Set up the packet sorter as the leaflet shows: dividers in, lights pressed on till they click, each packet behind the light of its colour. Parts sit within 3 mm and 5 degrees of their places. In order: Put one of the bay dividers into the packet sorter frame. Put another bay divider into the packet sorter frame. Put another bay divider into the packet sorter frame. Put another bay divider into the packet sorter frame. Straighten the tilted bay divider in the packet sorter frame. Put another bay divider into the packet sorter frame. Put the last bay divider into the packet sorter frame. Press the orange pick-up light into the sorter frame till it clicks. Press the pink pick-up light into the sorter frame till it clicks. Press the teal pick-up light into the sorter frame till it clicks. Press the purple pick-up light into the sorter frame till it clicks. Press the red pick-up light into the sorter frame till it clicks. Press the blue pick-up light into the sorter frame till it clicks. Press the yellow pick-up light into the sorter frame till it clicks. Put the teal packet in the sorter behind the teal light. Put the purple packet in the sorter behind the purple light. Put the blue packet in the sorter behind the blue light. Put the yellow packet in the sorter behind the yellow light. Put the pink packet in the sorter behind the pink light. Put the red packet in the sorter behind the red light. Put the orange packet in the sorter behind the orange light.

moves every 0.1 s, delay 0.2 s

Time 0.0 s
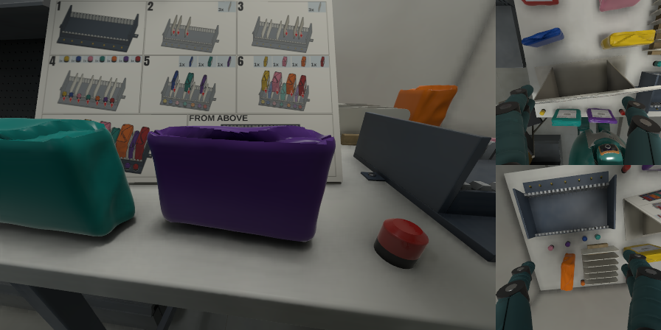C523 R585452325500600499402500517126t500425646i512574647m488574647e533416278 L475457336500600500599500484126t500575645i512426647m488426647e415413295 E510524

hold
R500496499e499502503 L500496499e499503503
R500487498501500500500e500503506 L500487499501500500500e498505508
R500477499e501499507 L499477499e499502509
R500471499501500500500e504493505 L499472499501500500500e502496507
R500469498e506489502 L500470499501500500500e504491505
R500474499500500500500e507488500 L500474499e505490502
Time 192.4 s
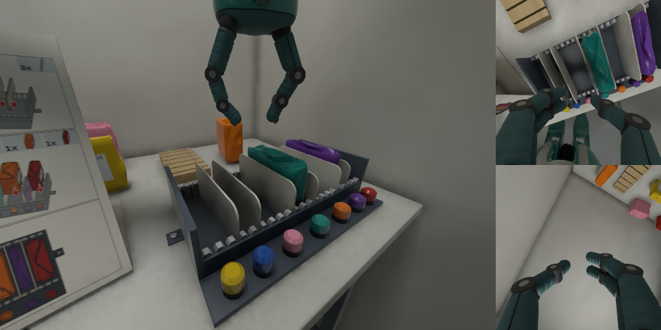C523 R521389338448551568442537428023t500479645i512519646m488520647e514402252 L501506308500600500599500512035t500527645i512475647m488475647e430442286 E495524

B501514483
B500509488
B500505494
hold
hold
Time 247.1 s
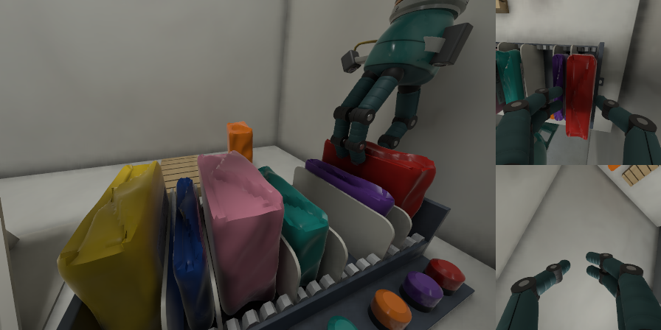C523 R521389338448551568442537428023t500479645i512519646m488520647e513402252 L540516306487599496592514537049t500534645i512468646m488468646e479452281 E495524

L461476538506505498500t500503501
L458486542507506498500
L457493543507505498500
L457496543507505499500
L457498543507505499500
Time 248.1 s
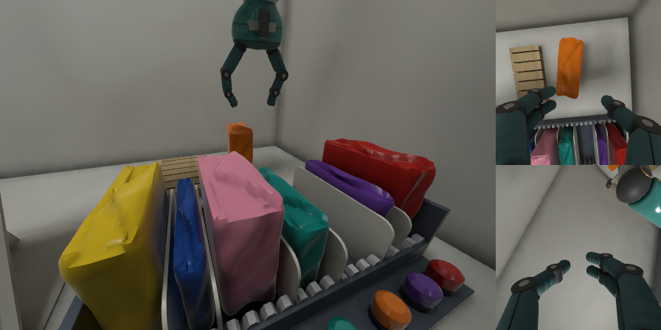C523 R521389338448551568442537428023t500479645i512519646m488520647e513402252 L498503348493597522598502521067t500543646i512459646m488459646e446442287 E495524

L493515507
L498506502
L501501500
hold
hold
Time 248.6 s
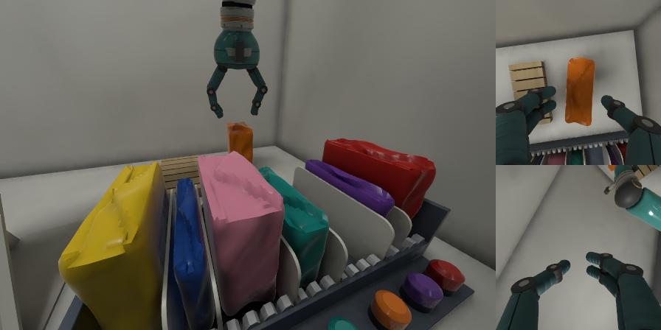C523 R521389338448551568442537428023t500479645i512519646m488520647e513402252 L492509354495596526598500519067t500543646i512459646m488459646e440447289 E495524

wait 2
L501508503499501500500
L502517506
L501523505
L500523502
L500520500
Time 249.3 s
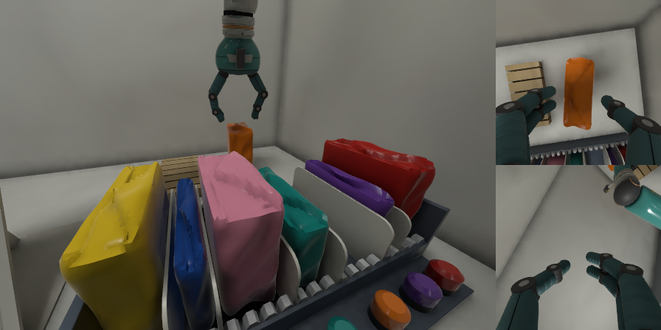C523 R521389338448551568442537428023t500479645i512519646m488520647e513402252 L492513355495597525598500518067t500543646i512459646m488459646e441449289 E495524

L500514500
L500507500
hold
hold
hold
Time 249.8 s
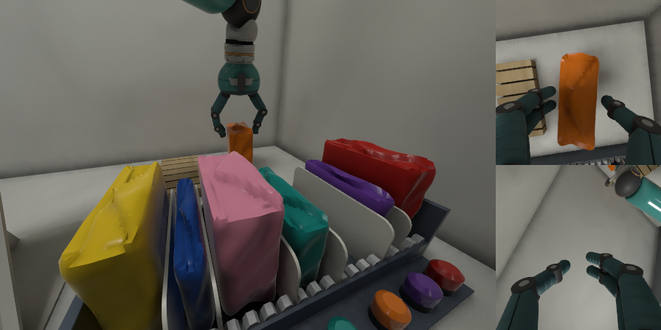C523 R521389338448551568442537428023t500479645i512519646m488520647e513402252 L492522356495597525598500518067t500543646i512459646m488459646e442454290 E495524

hold
Lt500492500i500508500m500508500
L500501500t500488500i500512500m500512500
Lt500499499i500501500m500501500
Lt500492498i500506499m500506499
Lt500481495i500514497m500514497
Lt500469490i500525494m500525494
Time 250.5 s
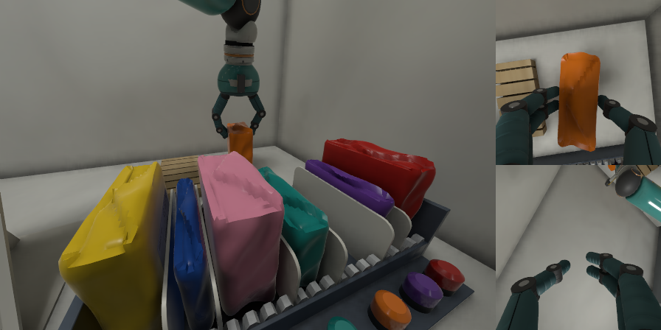C523 R521389338448551568442537428023t500479645i512519646m488520647e513402252 L492522356495597525598500518053t500536646i512466647m488466647e442454290 E495524

Lt500470490i500524494m500524494
Lt500470490i500525494m500525494
Lt500471491i500523494m500524494
L500497500t500473491m500522494
L500485499t500474492i500521495m500521495
L501469498
L505455490500499500500t500475492
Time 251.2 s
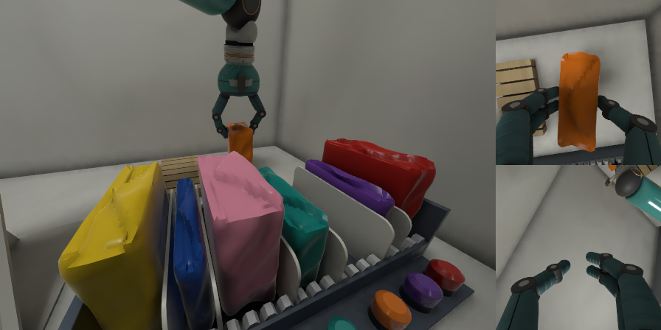C523 R521389338448551568442537428023t500479645i512519646m488520647e513402252 L492522356495597525598500518049t500533645i512467646m488467646e442454290 E495524

L510449479500498500500
L515452468500497500500t500475493i500520495m500520495
L518460461500497501500
L521470454500496501500
L522476451500495500500t500476493e504474491
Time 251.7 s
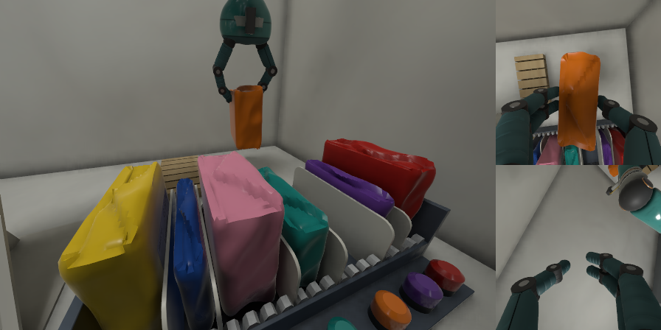C523 R521389338448551568442537428023t500479645i512519646m488520647e513402252 L497499345494597525598500521049t500533645i512467646m488467646e440441287 E495524

L524482448499495500500
L524485447499495500500
L525489446499495500500
L524494447499495501500
L524505449500495501500
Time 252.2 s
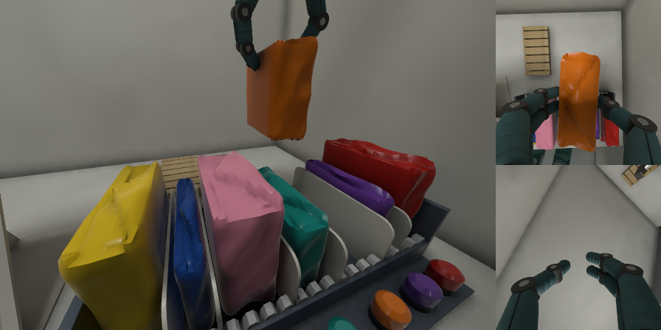C523 R521389338448551568442537428023t500479645i512519646m488520647e513402252 L510488319492597525596500530049t500533645i512467646m488467646e442428282 E495524

L521516455500496500500
L514524470499497500500
L507525486
L502517496
L500506499
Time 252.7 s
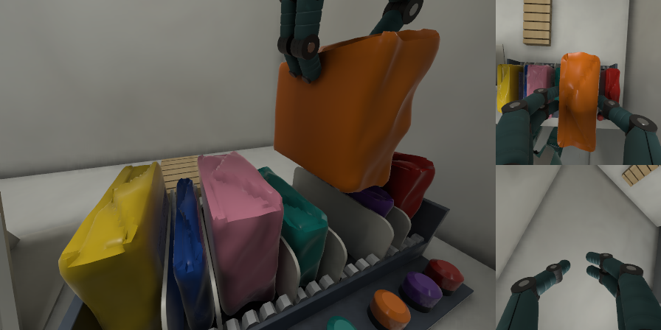C523 R521389338448551568442537428023t500479645i512519646m488520647e513402252 L520494296490597524593501536049t500533645i512467646m488467646e452425280 E495524

hold
hold
hold
hold
hold
L501503503
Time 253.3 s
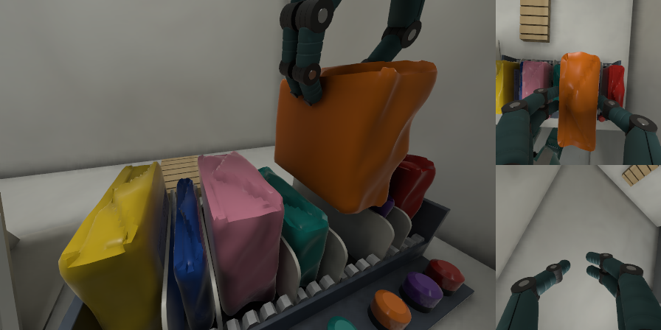C523 R521389338448551568442537428023t500479645i512519646m488520647e513402252 L521498296490597524593501536049t500533645i512467646m488467646e453427281 E495524

L501507505500499500500e503501500
L501507503
L500505501
L500510500
L500517500
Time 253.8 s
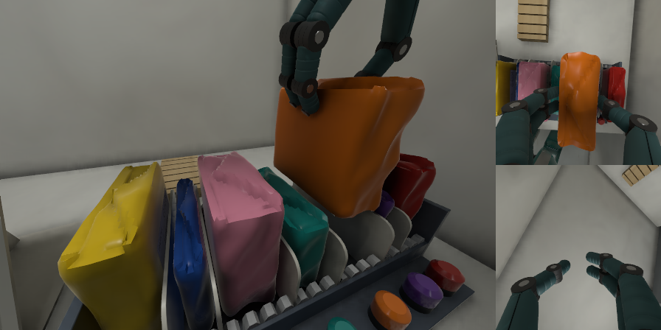C523 R521389338448551568442537428023t500479645i512519646m488520647e513402252 L521500297489597523593501537049t500533645i512467646m488467646e454428281 E495524

L500522500
L500523500
L500521500
L499518500
L499513503
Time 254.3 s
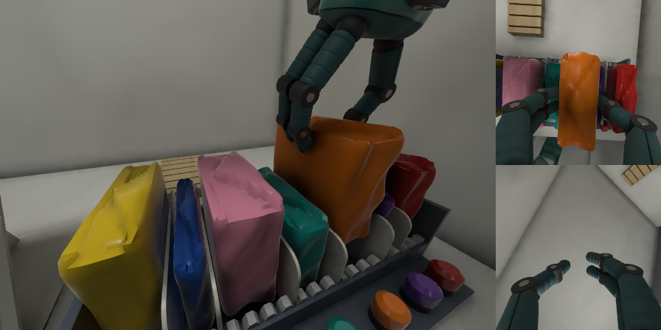C523 R521389338448551568442537428023t500479645i512519646m488520647e513402252 L521511297489597523593501537049t500533645i512467646m488467646e455433283 E495524

L498509506
L498505506
L498502503
hold
hold
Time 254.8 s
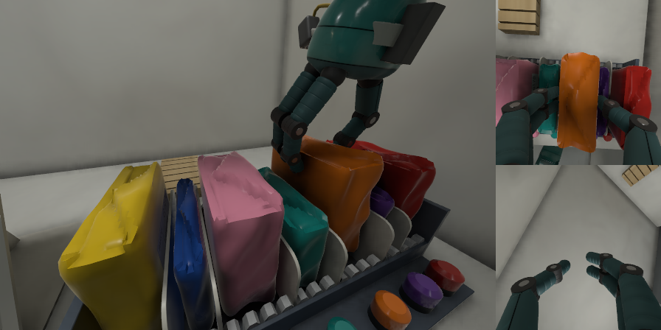C523 R521389338448551568442537428023t500479645i512519646m488520647e513402252 L520517299490597523593501537049t500533645i512467646m488467646e455437285 E495524

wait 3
L502502496502500500500
L503506492
L503507493502500501500
L502505496
L501503499
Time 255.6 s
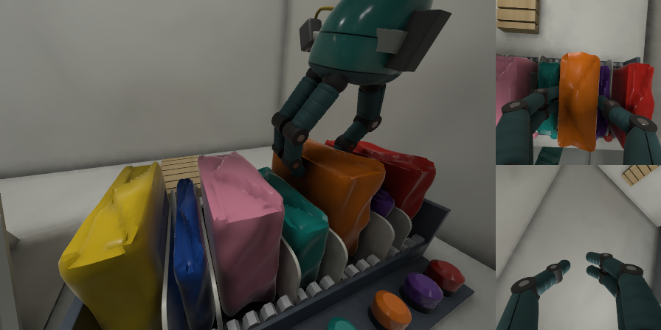C523 R521389338448551568442537428023t500479645i512519646m488520647e513402252 L521518298490596525593500537049t500533645i512467646m488467646e456438285 E495524

L500503500
hold
hold
hold
hold
hold
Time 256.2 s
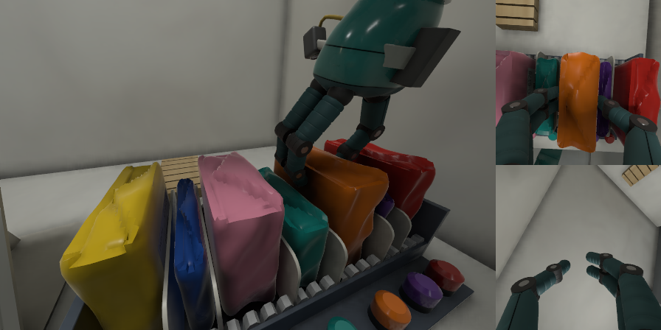C523 R521389338448551568442537428023t500479645i512519646m488520647e513402252 L521520297489596526593500537049t500533645i512467646m488467646e457438285 E495524

Lt500487497i500510498m500510498
Lt500499500i500501500m500501500
Lt500502500i500499500m500499500
Lt500503500i500498500m500498500
Lt500503500i500497500m500496500
Lt500503500i500497500
Lt500503500m500496500
L499501500
Lt500502500m500496500
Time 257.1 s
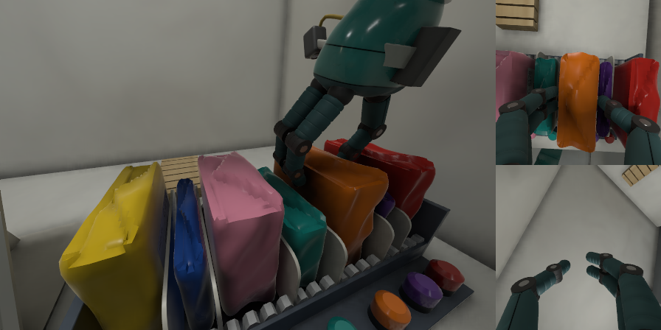C523 R521389338448551568442537428023t500479645i512519646m488520647e513402252 L521520297489596526593501537056t500537645i512464646m488464646e457438285 E495524

Lm500496501
hold
Lt500499500m500496501
hold
hold
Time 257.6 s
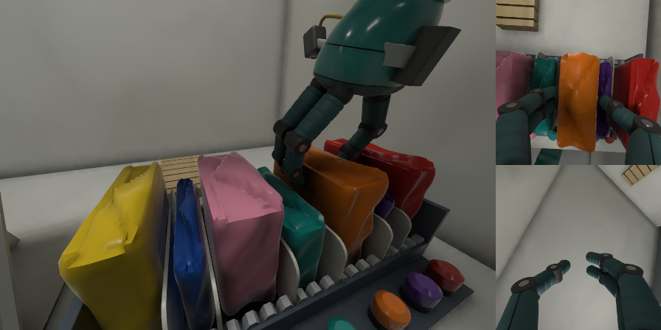C523 R521389338448551568442537428023t500479645i512519646m488520647e513402252 L521520297489596526593501537060t500539645i512463646m488463646e457438285 E495524

hold
Lm500496501
L500501500
L500498500
L499494500
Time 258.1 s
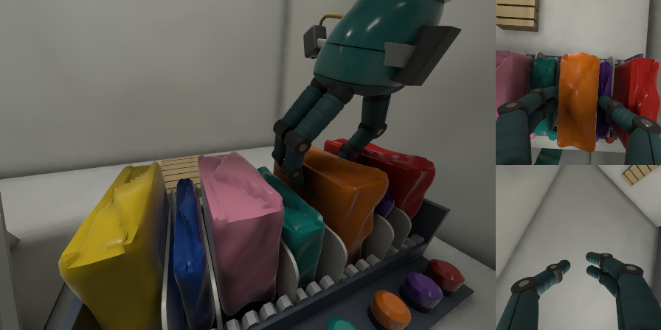C523 R521389338448551568442537428023t500479645i512519646m488520647e513402252 L521520297489596526593501537059t500539645i512463646m488462646e457438285 E495524

L499490500
L499484500m500500499
L498471499499500500500t500501500m500502499
L495459498498500500500i500499500
L489455496497500499500
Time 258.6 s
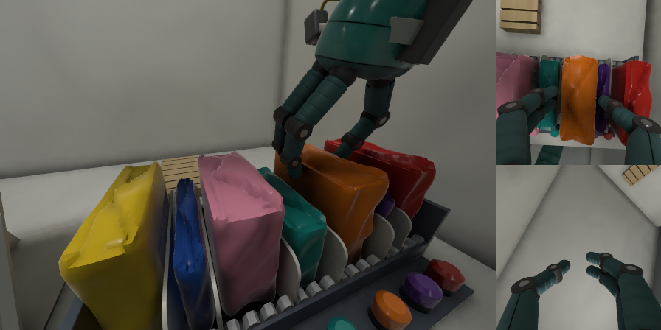C523 R521389338448551568442537428023t500479645i512519646m488520647e513402252 L521516297489596526593501537061t500539645i512463646m488459647e456436284 E495524

L484456494495500498500
L479457492494500497500
L478460492494500497500e470482492
L481466493494500498500
L486474495495500499500
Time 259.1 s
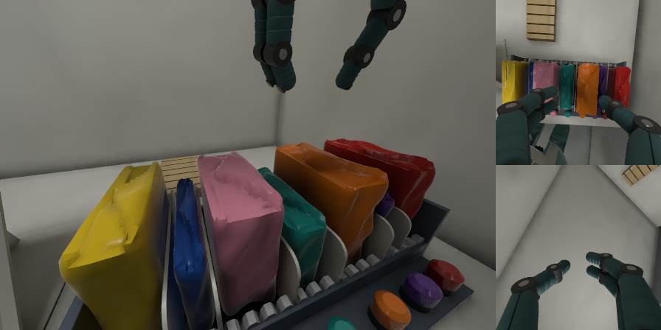C523 R521389338448551568442537428023t500479645i512519646m488520647e513402252 L514493294492598519593500537061t500539645i512462646m488461646e445426281 E495524

L493485498
hold
hold
hold
hold
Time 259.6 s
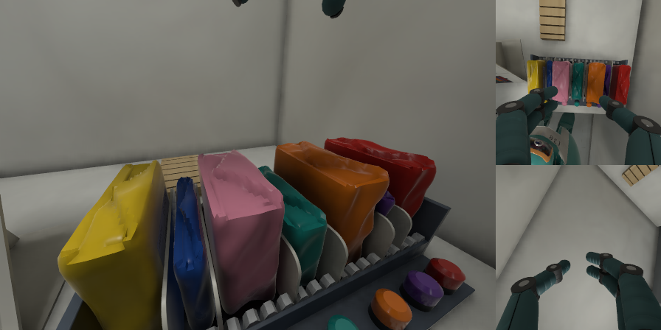C523 R521389338448551568442537428023t500479645i512519646m488520647e513402252 L508481292495599513593500537061t500539645i512462646m488461646e437420278 E495524

hold
hold
hold
hold
hold
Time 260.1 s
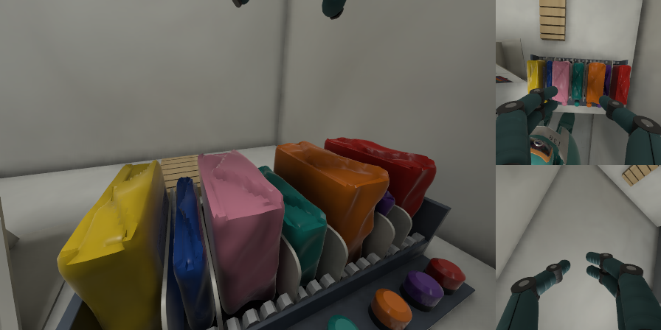C523 R521389338448551568442537428023t500479645i512519646m488520647e513402252 L508481292494599513593500537061t500539645i512462646m488461646e437421278 E495524

hold
hold
hold
hold
hold
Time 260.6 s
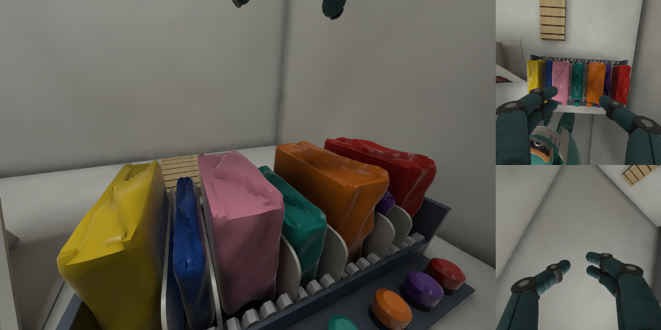C523 R521389338448551568442537428023t500479645i512519646m488520647e513402252 L508481292494599513593500537061t500539645i512462646m488461646e437421278 E495524

done
